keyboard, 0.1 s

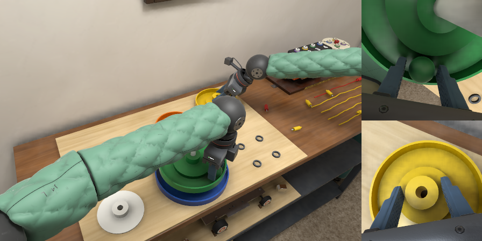R 167 634 855, -57 79 22, 36 0 93, 54. L 118 605 464, 0 100 0, 52 0 85, 44. Camera 686, 2 67 74, 100 -3 0

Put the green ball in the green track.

R> x22 L> s1 z5
